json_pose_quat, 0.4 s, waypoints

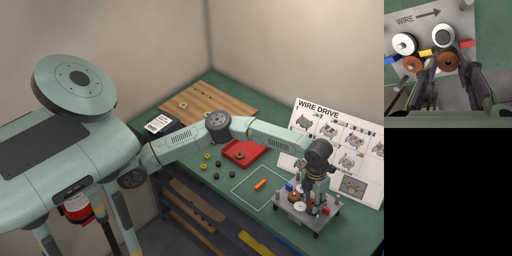R 653 -489 114, 0 -1 -100, -14 -99 1, 41. Camera -168 -1031 1335, 42 62 -66, 77 -63 -10
{"arm": {"position": [0.653, -0.489, 0.114], "rotation": [0.003, 0.997, -0.071, 0.000], "gripper": 0.041}}

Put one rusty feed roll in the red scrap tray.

{"arm": {"position": [0.666, -0.434, 0.157], "rotation": [0.002, 0.998, -0.070, 0.000], "gripper": 0.033}}
